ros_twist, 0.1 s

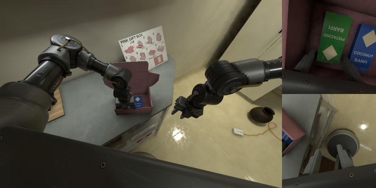R 388 -127 144, 4 21 -98, -19 -96 -21, 40. L 432 175 24, 10 4 -99, 29 -96 -1, 67. Base. Head 11 54. Camera 122 15 651, 57 12 -81, 20 -98 0

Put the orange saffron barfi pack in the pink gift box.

right_twist: {linear: {x: 0.000, y: 0.000, z: 0.000}, angular: {x: 0.00, y: 0.00, z: 0.00}}
right_gripper: {position: 0.040}
left_twist: {linear: {x: 0.000, y: 0.004, z: 0.190}, angular: {x: -0.17, y: -0.04, z: 0.00}}
left_gripper: {position: 0.067}
cmd_vel: {linear: {x: 0.000, y: 0.000}, angular: {z: 0.00}}
head: {pan: 0.00, tilt: 0.00}
